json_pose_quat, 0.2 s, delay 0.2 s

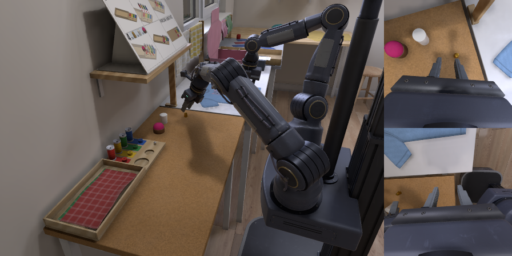R 344 -324 892, 9 0 -100, -99 -9 -9, 46. L 585 -193 828, 47 -14 -87, -29 -96 0, 32. Base. Camera 104 907 1405, 33 -80 -50, -93 -37 -1
{"right": {"position": [0.344, -0.324, 0.892], "rotation": [0.032, -0.737, 0.674, -0.032], "gripper": 0.046}, "left": {"position": [0.585, -0.193, 0.828], "rotation": [0.037, 0.956, -0.143, 0.253], "gripper": 0.032}, "base": [0.000, 0.000, 0.000]}

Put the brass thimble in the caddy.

{"left": {"position": [0.584, -0.221, 0.826], "rotation": [0.041, 0.955, -0.147, 0.256]}}
